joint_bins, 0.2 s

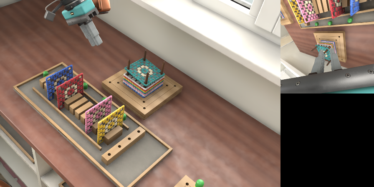R joints 2 -5 106 -37 76 13, 617 -148 989, 6 -59 -80, 13 80 -58, 16. Camera -34 -667 1593, 64 33 -70, 55 -83 11

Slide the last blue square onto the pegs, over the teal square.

136 118 136 158 121 116 38
